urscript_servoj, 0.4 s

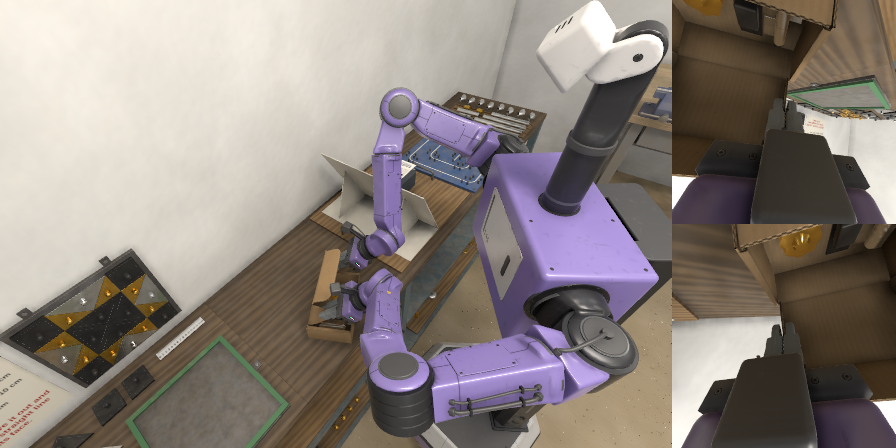R joints 118 16 31 123 -127 -72 -19, 512 -143 134, 75 -10 -66, 14 99 1, 6. L joints 95 20 57 112 -126 -83 -41, 527 27 134, 75 -3 -66, 3 100 -1, 6. Torso joints 819. Base. Camera 386 493 976, 12 -69 -72, -99 -8 -9
servoj([2.0679, 0.2842, 0.5377, 2.1484, -2.2169, -1.2615, -0.3249]) # right
rq_move(238) # right
servoj([1.6595, 0.3486, 1.0018, 1.9467, -2.2073, -1.4568, -0.7186]) # left
rq_move(238) # left
set_torso([0.819])
set_base([0.000, 0.000, 0.0000])

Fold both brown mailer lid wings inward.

servoj([1.9106, 0.2353, 0.5046, 2.1534, -2.3163, -1.6326, -0.0176]) # right
rq_move(244) # right
servoj([1.5623, 0.3230, 0.9192, 1.9720, -2.4492, -1.6570, -0.4687]) # left
rq_move(246) # left
set_torso([0.820])
set_base([0.000, 0.000, 0.0001])
